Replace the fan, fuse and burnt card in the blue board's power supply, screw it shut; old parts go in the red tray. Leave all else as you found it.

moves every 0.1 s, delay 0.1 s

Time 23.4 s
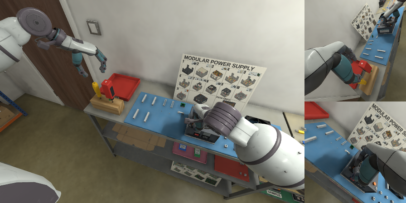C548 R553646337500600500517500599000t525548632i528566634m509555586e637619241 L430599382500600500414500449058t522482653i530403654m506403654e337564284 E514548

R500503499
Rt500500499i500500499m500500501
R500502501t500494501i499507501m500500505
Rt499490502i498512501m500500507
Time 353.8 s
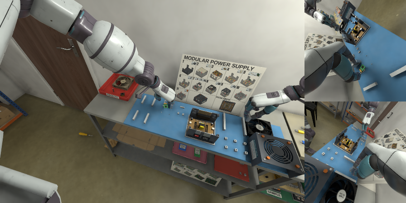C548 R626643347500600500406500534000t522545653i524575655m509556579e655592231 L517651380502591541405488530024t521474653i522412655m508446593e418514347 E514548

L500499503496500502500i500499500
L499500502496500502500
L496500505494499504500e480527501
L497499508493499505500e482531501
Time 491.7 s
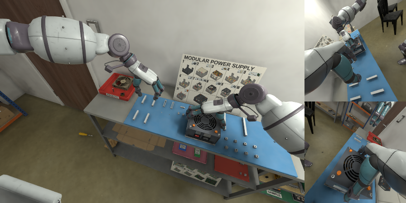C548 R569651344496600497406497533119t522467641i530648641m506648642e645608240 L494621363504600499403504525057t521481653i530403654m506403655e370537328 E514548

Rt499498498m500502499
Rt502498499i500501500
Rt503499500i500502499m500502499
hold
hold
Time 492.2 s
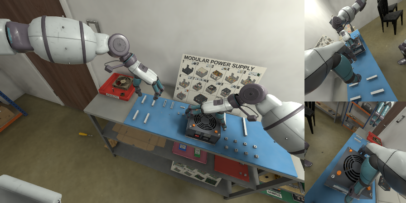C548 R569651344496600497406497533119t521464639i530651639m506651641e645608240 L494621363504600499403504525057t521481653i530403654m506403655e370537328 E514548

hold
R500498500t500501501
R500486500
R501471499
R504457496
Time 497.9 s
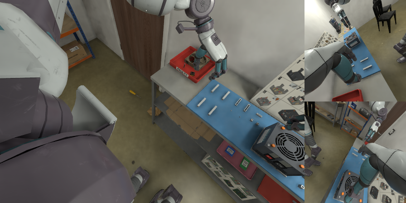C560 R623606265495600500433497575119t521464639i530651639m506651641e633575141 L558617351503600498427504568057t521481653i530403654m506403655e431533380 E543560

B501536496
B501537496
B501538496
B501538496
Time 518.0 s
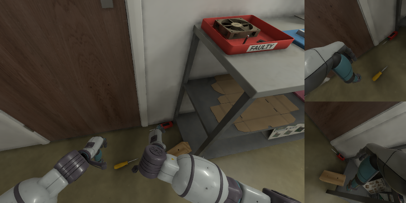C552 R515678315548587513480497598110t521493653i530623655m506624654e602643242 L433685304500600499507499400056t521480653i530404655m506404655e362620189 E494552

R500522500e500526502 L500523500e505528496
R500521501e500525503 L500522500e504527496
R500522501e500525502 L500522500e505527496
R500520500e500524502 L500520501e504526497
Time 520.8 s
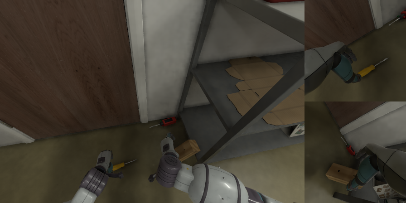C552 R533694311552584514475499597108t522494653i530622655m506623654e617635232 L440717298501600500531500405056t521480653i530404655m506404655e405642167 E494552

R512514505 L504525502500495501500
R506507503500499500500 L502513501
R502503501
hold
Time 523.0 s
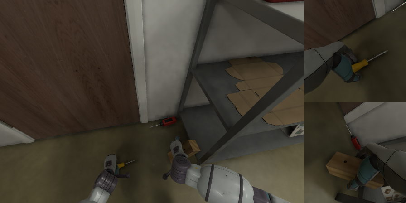C552 R547715316552584515473500596102t521497653i530619655m506620654e622631231 L441736299500600500535500406052t521478654i530406654m506406654e414646170 E494552

L500500500i500499500
hold
hold
hold
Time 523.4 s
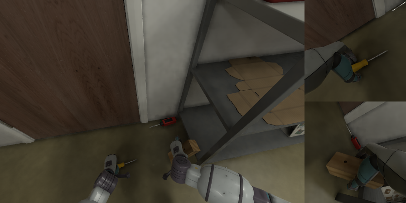C552 R547715316552584515473500596102t521497653i530619655m506620654e622631231 L441736299500600500535500406052t521478654i530406654m506406654e414646170 E494552

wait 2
Rt500502500i500498500m500498500
Rt500505500i500495500m500495500 L500499500501500500500t500497499i500501500m500502500
Rt500505500m500495500 Lt500494500i500505500m500505500
Rt500505500i500495500m500495500 Lt500495500m500505500
Rt500505500i500495500m500495500 Lt500496500i500505500m500505500
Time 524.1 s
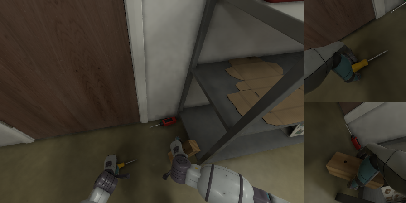C552 R547715316552584515473500596092t522502653i530614655m506615654e622631231 L441736299500600501535501406045t521474653i530409654m506409654e415646169 E494552

Rt500505500i500495500m500495500 Lt500496500i500504500m500505500
Rt500505500i500495500m500495500 Lt500496500i500504500m500505500
Rt500505500i500495500m500495500 Lt500496500i500504500m500505500
Rt500504500i500495500m500495500 Lt500496500i500504500m500505500
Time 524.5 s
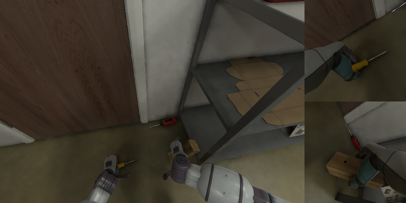C552 R547715316552584515473500596079t522508653i529607655m506608654e622631231 L441736299500600501535501406033t522469653i530415654m506416654e415646170 E494552

Rt500504500i500495500m500495500 Lt500496500i500504500m500505500
Rt500504500i500495500m500495500 Lt500495500i500504500m500505500
Rt500499500i500495500m500495500 Lt500501500i500504500m500500499
Rt500499500i500495500m500495500 Li500505500m500499499
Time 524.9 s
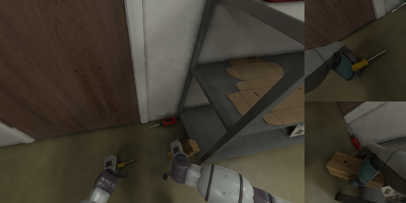C552 R547715316552584515473500596071t522511653i529601655m506602654e622631231 L441735299500600501535501406028t522467654i529419655m506419655e415646170 E494552

Ri500495500m500495500 Lt500492498i500503499m500503499
Ri501500500m500495500 Lt501479495i500508497m500508498
Rt500506500i500497500m500499500 Lt502470491i500514495m500510497
Rt500517499i500490499m500496499 Lt503470490i500517494m501511496
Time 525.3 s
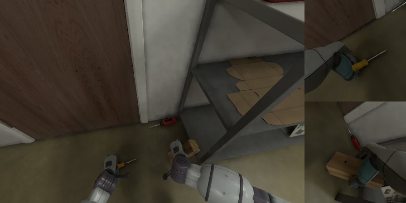C552 R547715316552584515473500596068t522510653i530598655m506598655e622631231 L441736299500600501535501406025t522465653i530420654m505420654e415646169 E494552

Rt501528497i500483497m500492498
Rt502530496i500481497m500490498
Rt502532495i500479496m500488497
hold
hold
Rm500488498
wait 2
R497495499 L500495500
R493491498 L500489500
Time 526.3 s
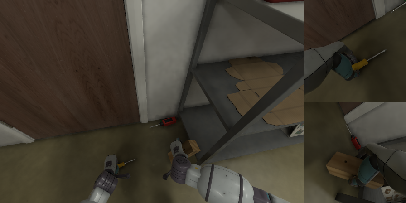C552 R547715316552584515473500596064t522513653i530597654m506597655e622631231 L441735299500600501535501406024t522465653i530420654m506420654e415646170 E494552

R491487498 L499486499
R491486497 L499485499500501500500
R488481496 L497478498500502500500
R484476495 L495470497500503500500
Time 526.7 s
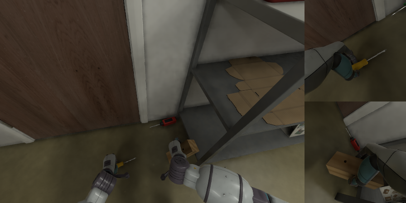C552 R544711315552584515473500596064t523513653i530597654m506597655e622632230 L441730298500600501534501406024t522465653i530420654m506420654e413645168 E494552

R479469493e492504505 L492463495500504499500e472488494
R475465491e489506506 L491460495499505500500e468486495
R473462490e486508506 L491458495499505500500e469486496
R472462490e483510506 L492458495500505500500e471485496
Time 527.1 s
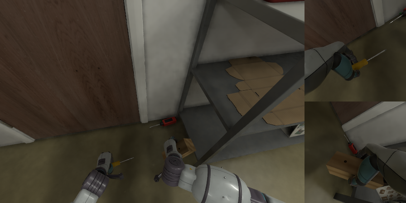C552 R534697311552584515473499596064t523513653i530597654m506597655e617634232 L437712296500600500528500404024t522465653i530420654m506420654e401639165 E494552

R472462491e481510507 L491458495500505499500e470484497
R472462491e479511507 L491458495500505500500e471484498
R474463490e478511507 L491459495500504500500e472484500
R475465490e477511508 L492463495499504500500e474485501
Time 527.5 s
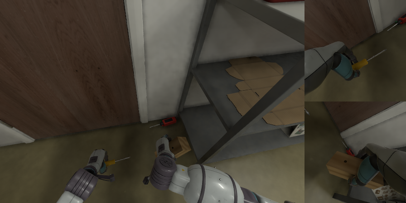C552 R522682307552584515473499596064t523513653i530597654m506597655e610639234 L434695294500600501521501402024t522465653i530420654m506420654e389633164 E494552

R479471493e480509508 L494470496499504499500
R484479495 L495479498
R492488497t499531495 L497489499500501500500
hold
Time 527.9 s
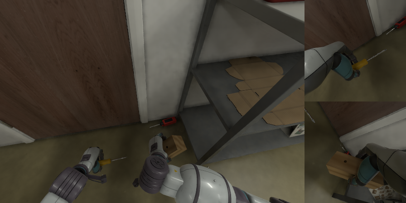C552 R516674305552584515473499596064t523513653i530597654m506597655e603641237 L432686293500600501518501402024t522465653i530420654m506420654e383629164 E494552

hold
hold
L500499500
R500496500e496501493 L500497500e503500498
R500492500e493502486 L500494500t502472491m500512496e507499497
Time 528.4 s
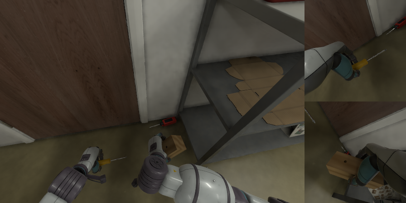C552 R516674305552584515473500596064t522513653i530597654m506597655e603642236 L432686293500600500518500402024t522465653i530420654m506420654e383629164 E494552

R499488499e491500483 L500490499e509497496
R499485500e491496484 L500486499e509494496
R500482500e492492484 L500483500e508491496
R500478500e492489485 L501479500e508489497
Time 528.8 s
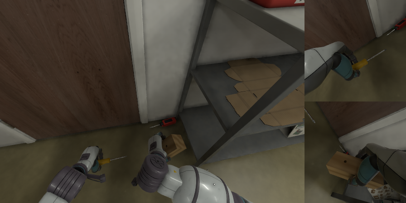C552 R516672306552584515473500596064t522513653i530597654m506597655e599644230 L432685294500600501518501402024t522465653i530420654m506420654e386631163 E494552

R500474500e491487485 L500476500e508487498
R499471500e490485486 L500472500e507485498
R500469500501500500500e490483487 L500471501e506483498
R499471500e491482488 L500472501e506482499
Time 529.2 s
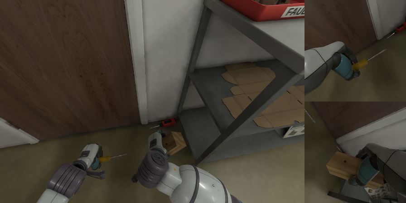C552 R516671308552584515473500596064t522513653i530597654m506597655e596648228 L431683296500600501518501402024t522465653i530420654m506420654e388634165 E494552

R500474500e493480490 L500476501e506482498
R500475500e494479491 L500476500e505481498
R500475501e494479492 L500477500e505480498
R499475500e493479492 L500476500e505480498
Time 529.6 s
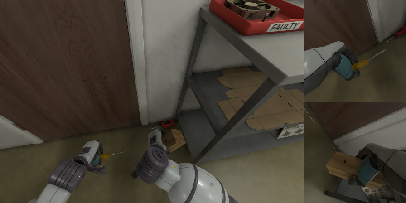C552 R515670313552584515473499596064t522513653i530597654m506597655e593649226 L431683300500600501518501402024t522465653i530420654m506420654e391636168 E494552

R499477500e494478492 L500479500e505480498
R500476500e495477492 L500477500e505479498
R500475500e495477492 L500476500501500500500e505479498
R500476499e495478492 L500476501e504479498
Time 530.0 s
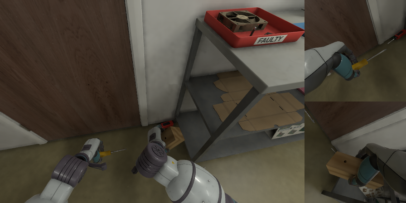C552 R515672316552584515473499596064t522513653i530597654m506597655e590650226 L431684304500600501518501402024t522465653i530420654m506420654e393639171 E494552

R499477500e495478493 L500479500e504480499
R499477500501500500500e495478493 L500480500e504480499
R499477500e495478493 L500479500e504480499
R500478499e495478493 L500478500e504480499
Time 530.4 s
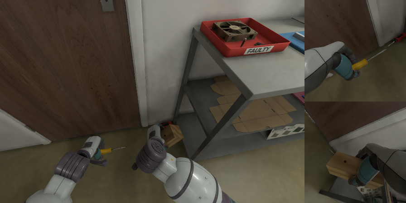C552 R514673320552584516473499596064t522513653i530597654m506597655e588652226 L430686308500600501518501402024t522465653i530420654m506420654e394641173 E494552

R500477500e495478494 L500478500m501512495e504480499
R500478500e495478494 L500479500e504480499
R500478500e495478495 L500480500e504480499
R499478500e495479495 L500480500e503480499
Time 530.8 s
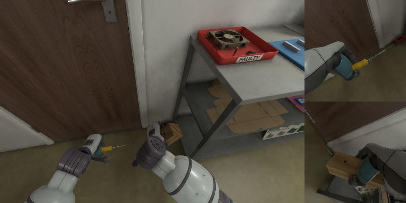C552 R514675323552584516473499596064t522513653i530597654m506597655e586653227 L430688311500600501518501402024t522465653i530420654m506420654e395643176 E494552

R499477500e495479495 L500479500e503480499
R499476499e494479495 L500477500e503480500
R500476499e495479495 L500477500e503480499
R500477500e495480495 L500478500e503481499
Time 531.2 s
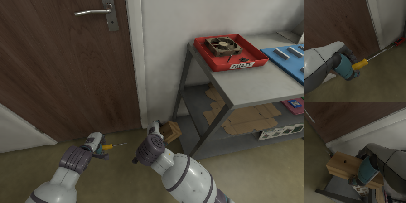C552 R514676326552584516473499596064t522513653i530597654m506597655e584654227 L430688314500600502518502402024t522465653i530420654m506420654e396644179 E494552

R500478500e495480495 L500480500e503481499
R500478500e494480495 L500479499e503481500
R500476499e494480495 L500478499e503481500
R500477499t498531495m501488497e494481496 L500478499e503482500
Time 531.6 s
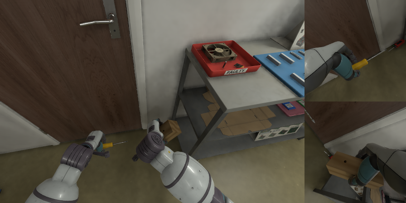C552 R514677328552584516473499596064t522513653i530597654m506597655e582656227 L430689316500600502518502402024t522465653i530420654m506420654e397646181 E494552

R499477500e494482496 L500479500e503482500
R499479500e494482496 L500480500e503482500
R500478500e494481496 L500480500e503482500
R500477499e494481496 L500478500e503482500
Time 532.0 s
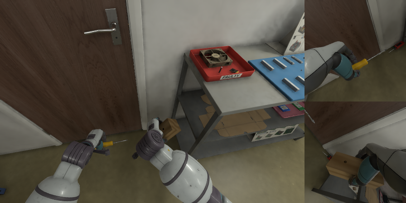C552 R514677331552584516473499596064t521513653i530596654m507597655e580657227 L429690318500600501518501402024t522465653i530420654m506420654e398647183 E494552

R500476500e494481496 L500478500e503482501
R499477499e493482496 L500479500499500500500e503482500
R500477500e492482496 L500479499e503482500
R500477500t500531496i499480497e492482495 L500477500e503482500
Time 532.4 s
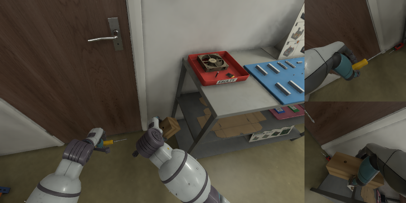C552 R513677333552584516473498596064t521513653i530596654m507597655e578658227 L429690320500600501518501402024t522465653i530420654m506420654e399649185 E494552

R500478499499500499500e492481495 L500478499e504482499
R499478498e492481494 L500479499e504481499
R499478499e492480493 L500481499e504481498
R500482499t501532495e493480491 L500483500e505481498
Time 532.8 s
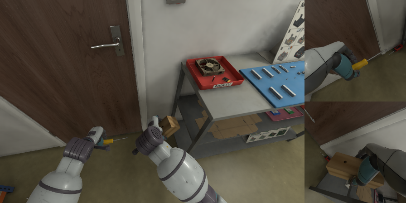C552 R513678335552584515473499596064t521512653i530596655m507597655e574659227 L429690322500600501518501402024t522465653i530420654m506420654e400650187 E494552

R500486499e493483491 L500487499e505484498
R500489499e492489491 L500490499e505489498
R499492499e492495491 L500494499e504495498
R500495499e493499493 L500497499e504499499
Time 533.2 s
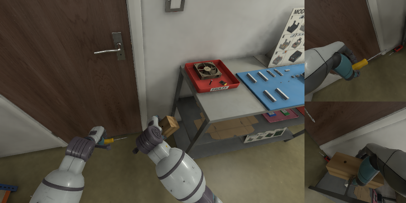C552 R513680336552584515473500596064t521512653i530596655m507597655e571660225 L429693324500600501518501402024t522465653i530420654m506420654e402651188 E494552

R500497499500500500500
hold
hold
hold
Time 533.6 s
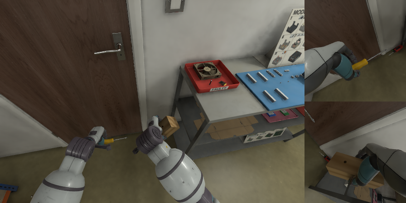C552 R513680336552584515473500596064t521512653i530596655m507597655e570661224 L429693324500600501518501402024t522465653i530420654m506420654e403651187 E494552

R499497500
R499493501t502532495e491498495 L500494501e504498501
R499485502e482493488 L500487502t501472491m500513495e508493501
R499477502501500500500e477485484 L500478503e510486501
R500471502e477480484 L500472502501500500500e509481500
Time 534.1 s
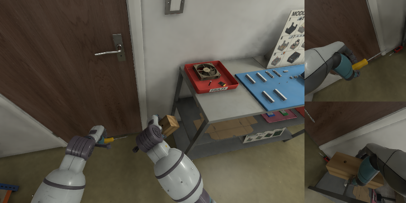C552 R513679338552584515473499596064t522512653i530596655m507597655e565662221 L429692326500600501518501402024t522465653i530420654m506420654e405653189 E494552

R500466502501500500500e477478486 L500467502e509480501
R500468501e482477490 L500470501e508480501
R499473500e487476492 L500474501e506479501
R499476500e490476493 L500478501500500500500e505478500
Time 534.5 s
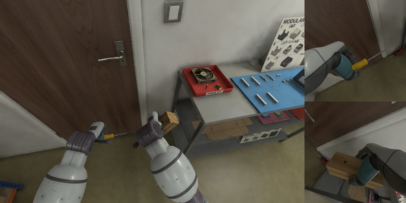C552 R513678343552584516473498596064t522512653i530596655m507597655e557663221 L428691331500600502518502402024t522465653i530420654m506420654e408655193 E494552

R499475500e489475492 L500476501e505478500
R499474500501500500500e488475492 L500476500e506478499
R500476500e489475491 L500477499e506478499
R500479499e489475491 L500480499e506478498
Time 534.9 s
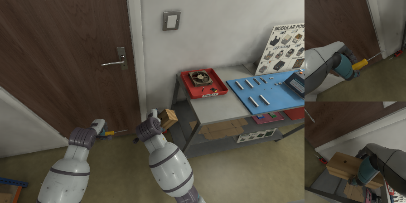C552 R512680349552584517473498596064t522512653i530596655m507597655e552664223 L428692337500600502518502402024t522465653i530420654m506420654e410658199 E494552

R500482497499500499500e488475490 L500484498e507478497
R500487496e487475487 L501489496499500500500e508478495
R500496495499500500500e488483486 L501498494498500500500e508486494
R499502495499500500500e490493489 L501503495e505495496
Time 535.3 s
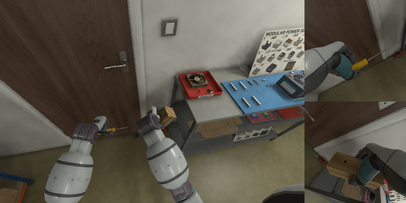C552 R511686357552584516473498596064t522512653i530596655m507597655e546665227 L427698344500600501518501402024t522465653i530420654m506420654e412660206 E494552

L500505496e502501497
hold
R499493502
hold
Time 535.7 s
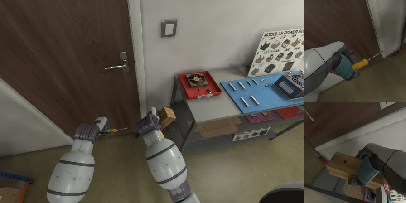C552 R511687355552584515473500596064t522512653i530596655m507597655e545665225 L427699343500600500518500402024t522465653i530420654m506420654e413660205 E494552

R500492499499500501500e506501505 L503495500502502501500
R501482499499500502500e517501514 L508489500505506502500
R503472500499499503500e528500523 L514484500509509504500
R505468500499499504500e535499529 L519480500511512506500
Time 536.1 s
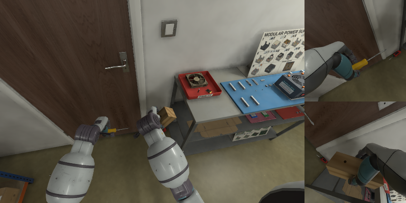C552 R512682355550585515473500596064t522512653i530596655m507597655e552665230 L430696343497600507511507401024t522465653i530420654m506420654e411659202 E494552

R505464499498499505500e538496534 L521478500513513507500
R505461499497499506500e538494538 L521477500513514507500
R505457500497499506500e536491541 L521477500513514506500
R505459499497499506500e530490538 L520479500513514506500
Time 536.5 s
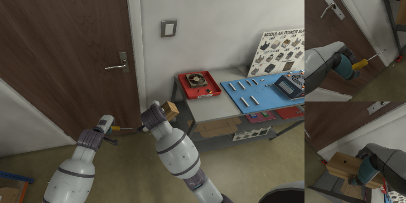C552 R514668354544589513471500596064t522512653i530596655m507597655e567663244 L438687344490596525490524404024t522465653i530420654m506421654e406657197 E494552

R507459499497500506500e516493529 L520479500513514506500
R508460499497500506500e503496521 L520479499513514507500
R509461499497499506500 L520478499513514507500
R510463500497499506500 L520478500513514506500
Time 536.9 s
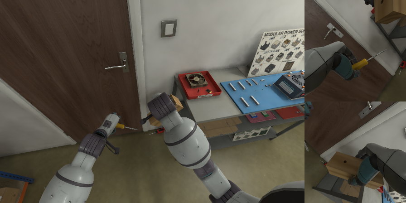C552 R516653354536593511469501595064t522512653i530596655m507597655e571661253 L447678344488589544469539413024t522465653i530420654m506421654e400654194 E494552

R513467501497500506500 L520478500513514506500
R517473502497501507500 L519479500513514507500
R523477503498501508500 L519480500513515507500
R527482504498501508500 L519479501513515506500
